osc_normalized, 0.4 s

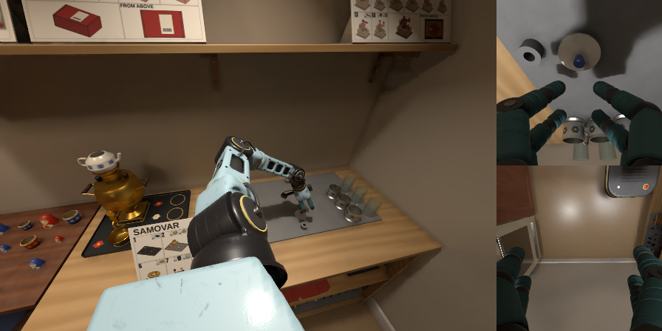R 331 -477 1267, 0 0 -100, 0 100 0, 112, tips 19 -66 131, 19 66 131, -19 66 131, -19 -66 131. L 459 555 890, 42 -8 -90, 18 98 0, 28, tips 19 22 131, 19 -22 131, -19 -23 131, -19 23 131. Base. Head 78 36. Camera 71 86 1517, 17 79 -59, 98 -21 0

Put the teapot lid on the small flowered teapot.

[0.000, 0.000, 0.000, 0.000, 0.000, 0.000, -1.00, 0.000, 0.000, 0.000, 0.000, 0.000, 0.000, 0.000, 0.000, 0.000, 0.000, 0.000, 0.000, 0.000, 0.000, 0.000, 0.000, 0.000, 0.000, 0.49, 0.000, 0.000, 0.000, 0.000, 0.000, 0.000, 0.000, 0.000, 0.000, 0.000, 0.000, 0.000, 0.000, 0.000, 0.000, 0.000, 0.000]
